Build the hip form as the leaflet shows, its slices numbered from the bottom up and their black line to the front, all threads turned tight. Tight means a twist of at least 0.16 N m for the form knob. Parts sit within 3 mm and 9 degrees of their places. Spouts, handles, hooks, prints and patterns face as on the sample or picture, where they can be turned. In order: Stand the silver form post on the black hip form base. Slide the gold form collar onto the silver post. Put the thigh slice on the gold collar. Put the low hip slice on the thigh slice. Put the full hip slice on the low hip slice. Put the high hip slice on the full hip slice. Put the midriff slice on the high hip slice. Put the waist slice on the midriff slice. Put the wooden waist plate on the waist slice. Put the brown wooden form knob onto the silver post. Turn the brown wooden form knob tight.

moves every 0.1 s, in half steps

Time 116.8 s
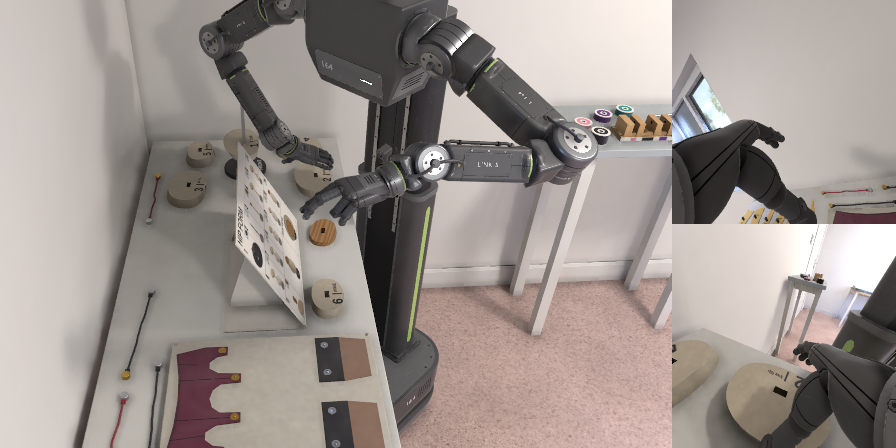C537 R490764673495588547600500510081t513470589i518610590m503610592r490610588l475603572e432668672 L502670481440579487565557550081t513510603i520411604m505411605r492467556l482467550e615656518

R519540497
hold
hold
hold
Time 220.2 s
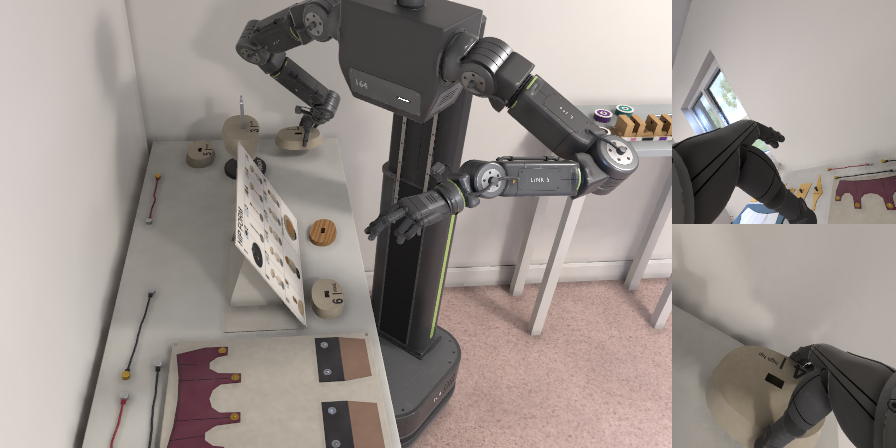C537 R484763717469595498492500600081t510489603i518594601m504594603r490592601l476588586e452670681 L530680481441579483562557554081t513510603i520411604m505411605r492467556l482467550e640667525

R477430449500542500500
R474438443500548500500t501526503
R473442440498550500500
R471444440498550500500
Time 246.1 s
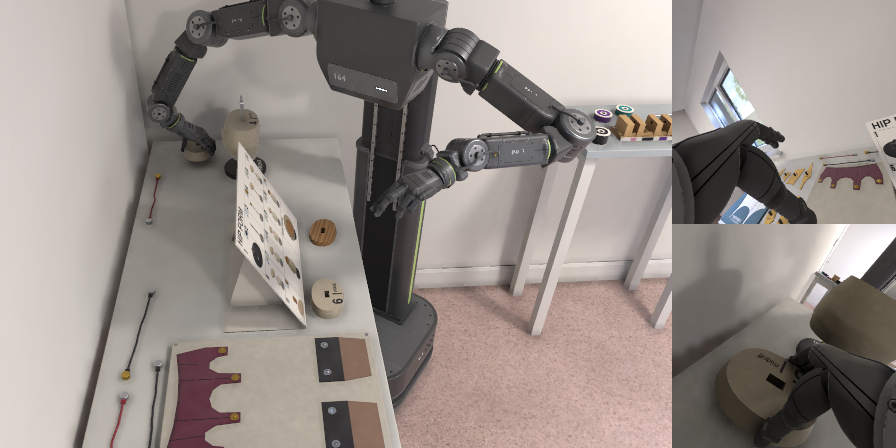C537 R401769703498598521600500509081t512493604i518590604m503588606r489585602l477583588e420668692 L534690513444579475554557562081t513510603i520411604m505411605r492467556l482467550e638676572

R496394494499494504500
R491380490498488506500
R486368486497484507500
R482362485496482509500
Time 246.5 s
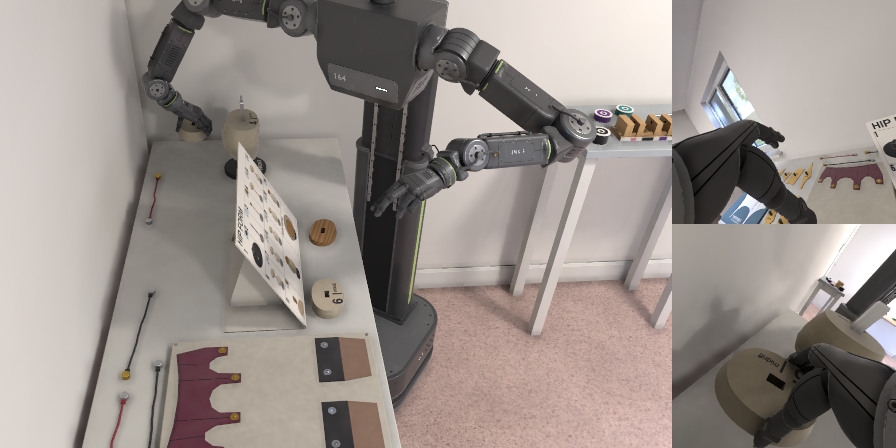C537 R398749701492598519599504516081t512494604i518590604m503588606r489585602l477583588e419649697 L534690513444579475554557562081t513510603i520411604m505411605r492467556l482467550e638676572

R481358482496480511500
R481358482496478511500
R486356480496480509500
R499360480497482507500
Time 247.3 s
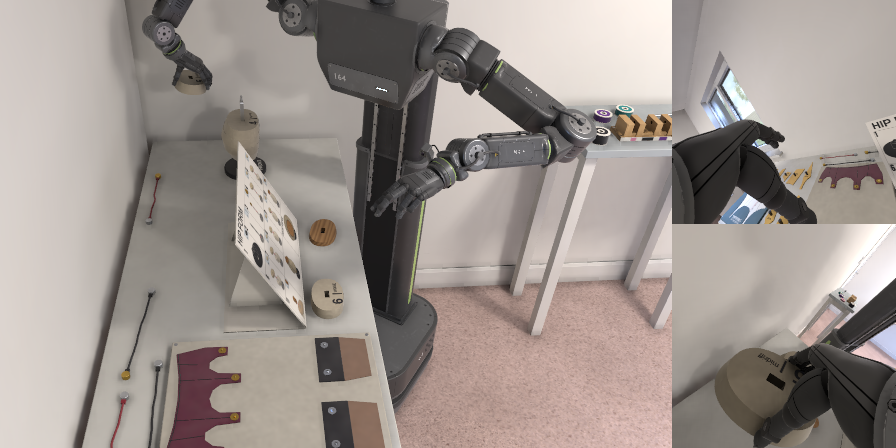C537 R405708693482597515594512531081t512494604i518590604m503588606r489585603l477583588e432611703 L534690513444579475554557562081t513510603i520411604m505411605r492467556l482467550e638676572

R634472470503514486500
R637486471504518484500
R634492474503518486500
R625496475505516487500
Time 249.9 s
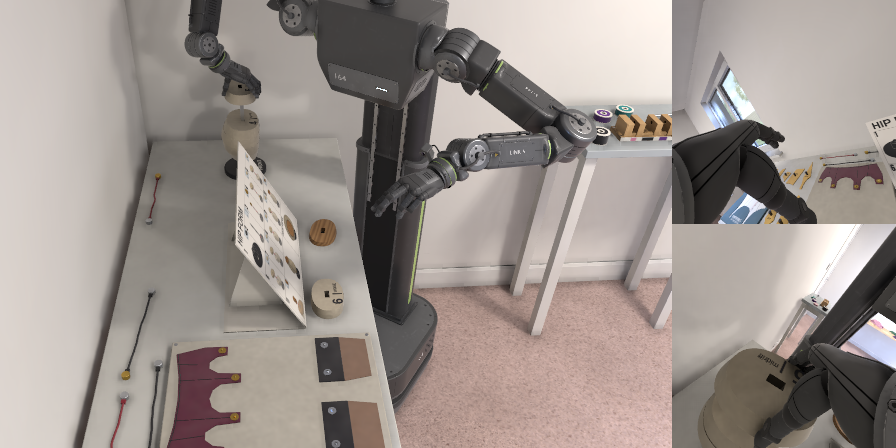C537 R440712686496597524598500519081t511493604i518591604m503588605r490585603l477583588e434607702 L534690513444579475554557562081t513510603i520411604m505411605r492467556l482467550e638676572

R502512501
R502512501
R502512501t502532502
R502512501
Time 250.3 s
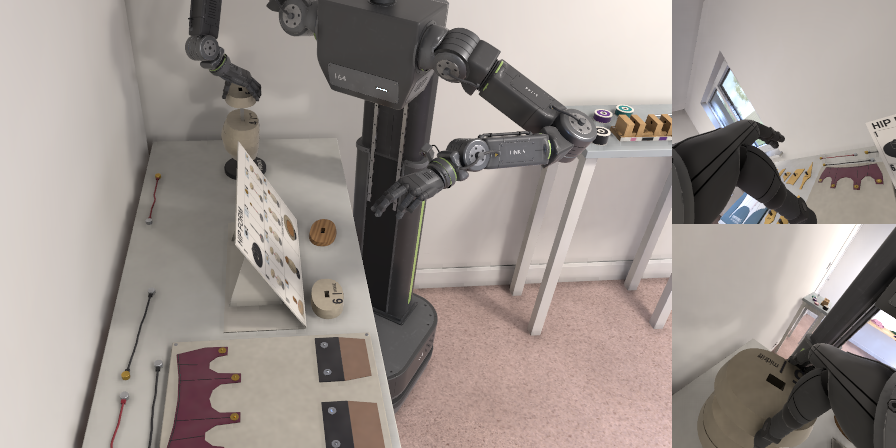C537 R440714685496597524598500519081t512493604i518591604m503588605r490585603l477583588e433609702 L534690513444579475554557562081t513510603i520411604m505411605r492467556l482467550e638676572

R502512501
R501512503
R501512503
R501512503
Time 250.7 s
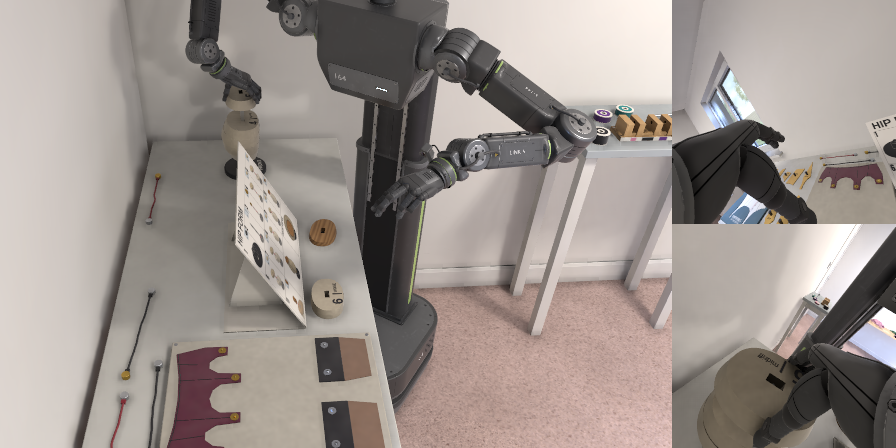C537 R440716686496597524598500519081t512493604i518591604m503588605r490585603l477583588e431611702 L534690513444579475554557562081t513510603i520411604m505411605r492467556l482467550e638676572

R502514501
R500514500
R500510500
hold
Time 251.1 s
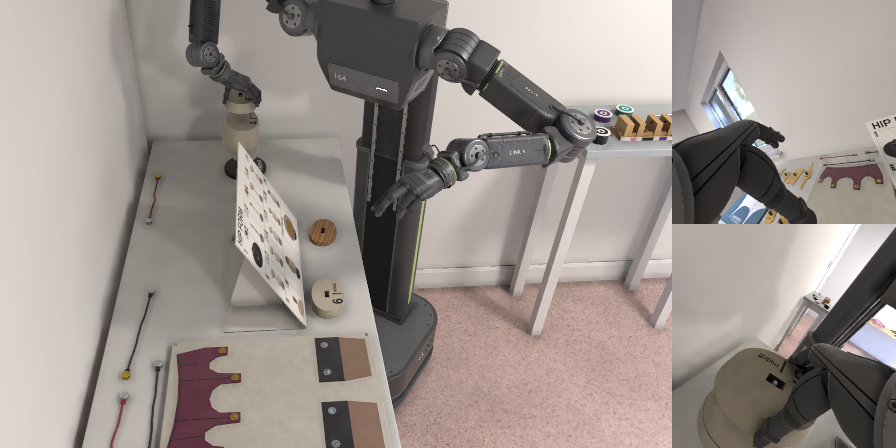C537 R440718686496597524598500519081t513493604i518591604m503588605r490585603l477583588e430613702 L534690513444579475554557562081t513510603i520411604m505411605r492467556l482467550e638676572

hold
hold
R504512501502500501500
R504526501
R503540503
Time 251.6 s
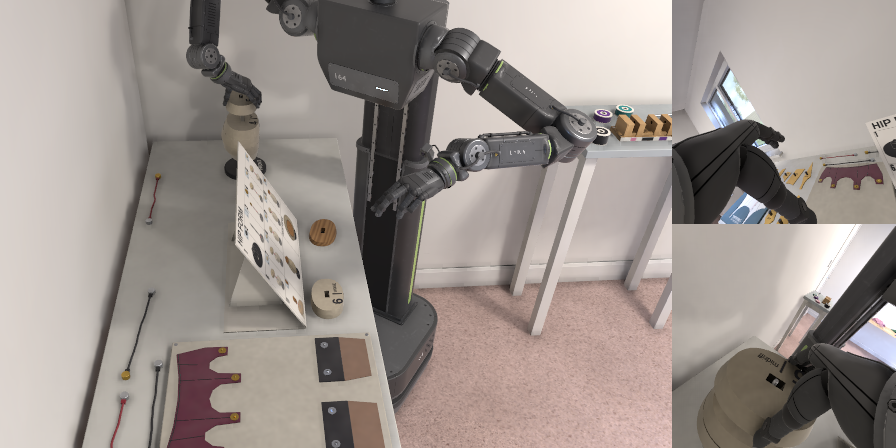C537 R440720686496597524598500519081t513493604i518591604m503587605r490585603l477583588e429614701 L534690513444579475554557562081t513510603i520411604m505411605r492467556l482467550e638676572

R503548503
R503552503
R502550501
R502540501
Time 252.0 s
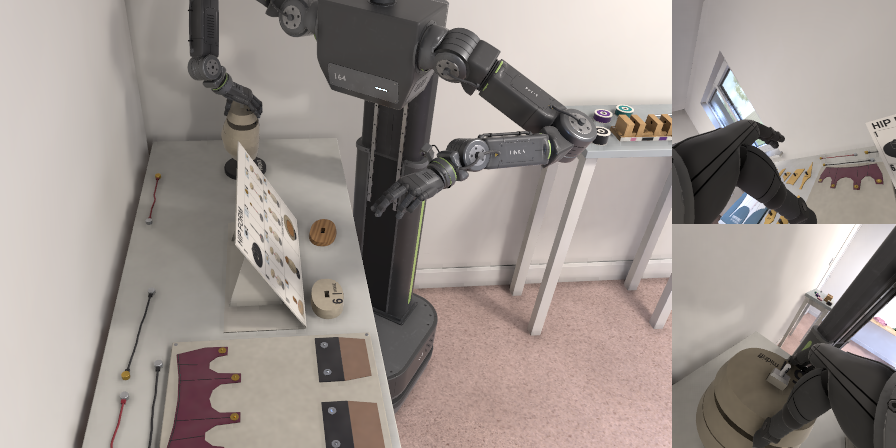C537 R440729686496597525598499519081t512493604i518591604m503587605r490585603l477583588e425622701 L534690513444579475554557562081t513510603i520411604m505411605r492467556l482467550e638676572

R502528501
Rt500532502i498485504m501491501r501495501
hold
hold
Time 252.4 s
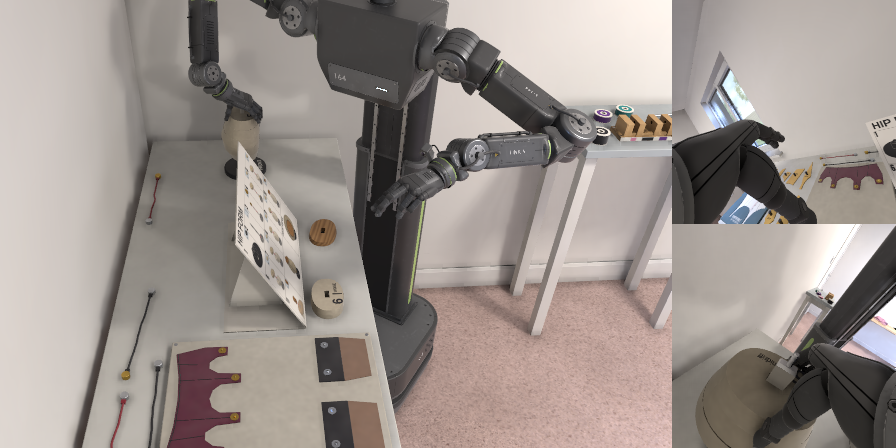C537 R440732686496597525598499519081t512493604i517591603m503588605r490585603l477583588e424625700 L534690513444579475554557562081t513510603i520411604m505411605r492467556l482467550e638676572

Rt499524503i499488504m501492501
Rt500513502i499494502m500496500r500498500
Rt501500500i500501500m500501500r500501500
Rt500499500i500502499l500501500
Rt500499500i500503499m500502500r500501500l500502499
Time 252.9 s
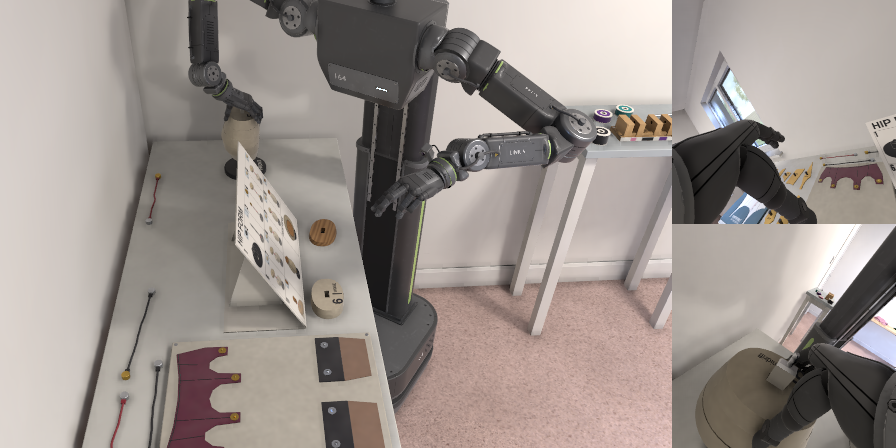C537 R440732686496597524598499519081t513491604i518593603m503589605r489586603l477584588e423625700 L534690513444579475554557562081t513510603i520411604m505411605r492467556l482467550e638676572

Rt500499500i500502499m500502499r500501500l500502499
Rt500498499i500504498m500504498r500504499l500502499
Rt500489494i500507495m500509494r500509496l500510493
Rt504483490i500514491m500512492r500517491l499513490
Rt500481487i500514489m500517488r500517490l498515487
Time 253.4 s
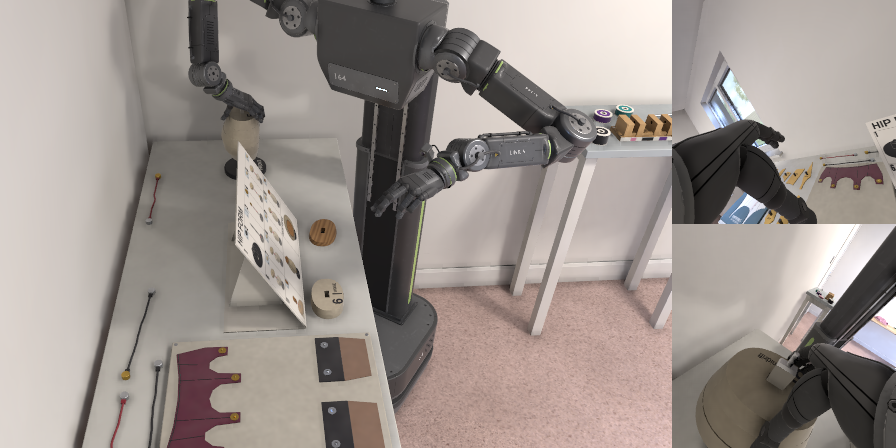C537 R440732686496597524598500519081t513481599i518601598m503598600r489595599l477591584e423625700 L534690513444579475554557562081t513510603i520411604m505411605r492467556l482467550e638676572

Rt499487490i500509492r500516489l497514486
Rt498494494r500509493
hold
Rt498500499i500501499
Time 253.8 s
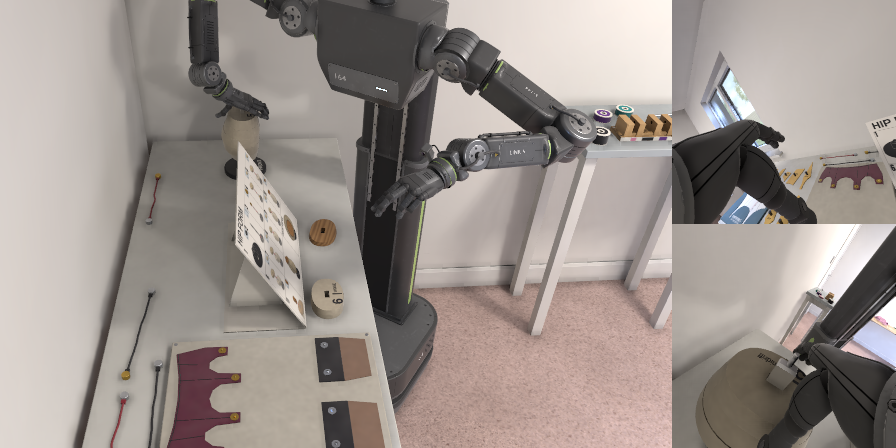C537 R440732686495597525598500519081t513469589i518609590m503610591r489611588l475603573e423625700 L534690513444579475554557562081t513510603i520411604m505411605r492467556l482467550e638676572

Rt500500499
hold
Rt501500500
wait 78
R503478499t500504504i500495504m500495504r500494504l502495505
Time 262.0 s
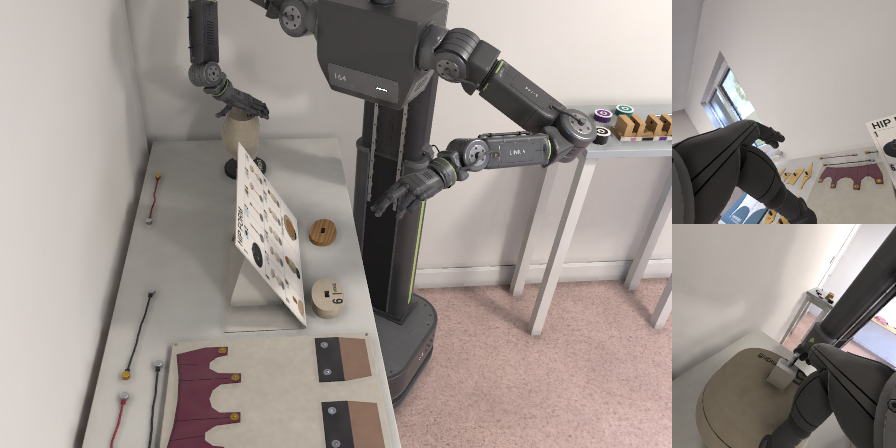C537 R440732686495597524598500519081t513469589i518610590m503611591r489611588l475604571e423625700 L534690513444579475554557562081t513510603i520411604m505411605r492467556l482467550e638676572

R503454493t500510508i500489508m500489508r500489508l502490510
R504424484t500511509i500488509m500488509r500488509l501489510
R506406474t500509506i500489508m500488508r500489508l500490508
R508400473t500505504i500489507m500488507r500489507e542424503
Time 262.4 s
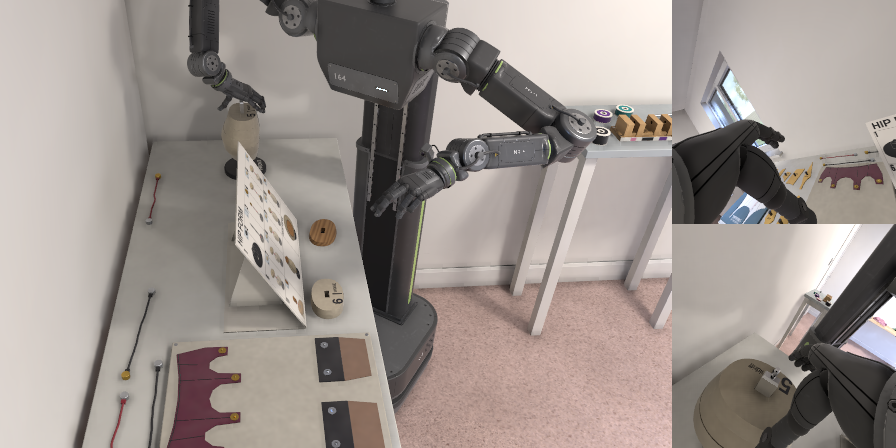C537 R440722684495597524598500519081t513479598i518598599m503598600r489599597l477591584e427617701 L534690513444579475554557562081t513510603i520411604m505411605r492467556l482467550e638676572

R509404471t500504502i500493504m500495503r500495503e542432501
R507422477t500505503i500494504m500495503r500495503
R505442482t500506503
R502466490t500501501m500498501
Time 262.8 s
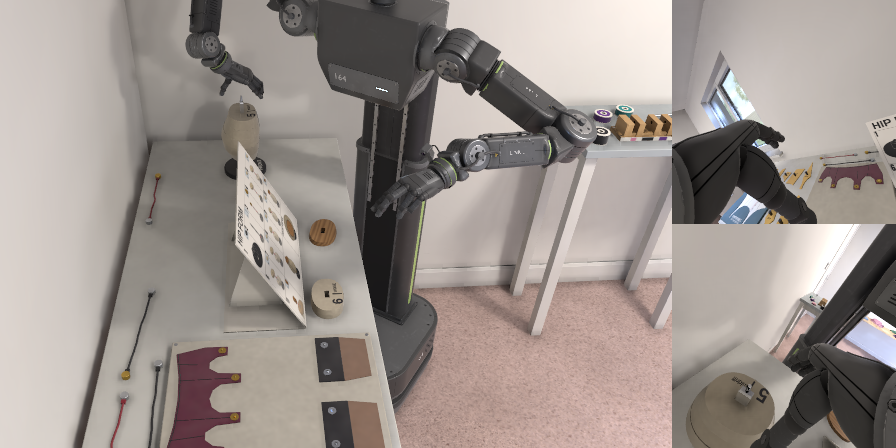C537 R441708679495597524598500519081t513485601i518590604m503591605r489592602l477588586e434607701 L534690513444579475554557562081t513510603i520411604m505411605r492467556l482467550e638676571

R501484496t500509502i500492503m500495501
Rt500503501i500500501m501500500
Rt500509502i500498500m500498500
Rt500498500i500503499m500502500
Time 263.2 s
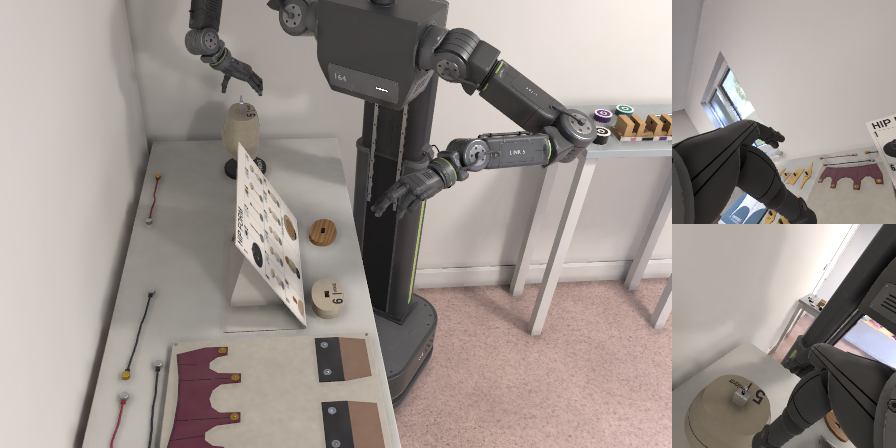C537 R441706679495597524598500519081t513491603i518586605m504589605r489591602l477588586e435606702 L534690513444579475554557562081t513510603i520411604m505411605r492467556l482467550e638676571

Rt500498500i500503499
R502496501 L502498501
R502488501e500488500 L502488501e500490500
R502472501e498472499 L501474503e499474502
